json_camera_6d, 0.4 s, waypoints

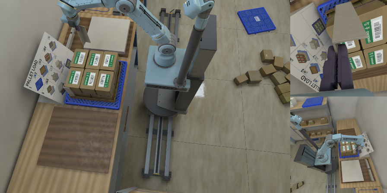R -419 -422 1287, 0 39 92, 96 25 -10, 2. Base. Camera 1391, 0 -39 -92
{"arm": {"position": [-0.419, -0.422, 1.287], "rotation": [0.267, -0.888, 0.374, 0.964, 0.246, -0.104], "gripper": 0.002}, "base": [0.000, 0.000, 0.000]}

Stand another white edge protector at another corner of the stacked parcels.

{"arm": {"position": [-0.511, -0.378, 1.375], "rotation": [0.120, -0.915, 0.386, 0.987, 0.069, -0.142], "gripper": 0.000}, "base": [0.000, 0.000, 0.000]}
